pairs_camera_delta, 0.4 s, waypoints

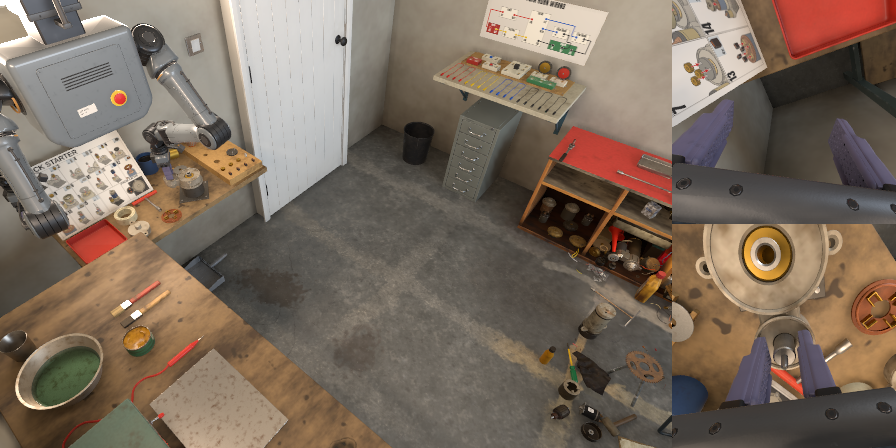R -733 -219 1802, 1 70 71, 26 69 -68, 29. L -1115 -42 1515, -1 70 72, 34 68 -65, 94. Base. Camera 1266, 1 -70 -72

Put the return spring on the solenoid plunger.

R: position x=+0 y=-6 z=-6 grip=+5 | L: position x=+0 y=+0 z=+0 | base forward=+0 left=+0 turn_left=+0.0
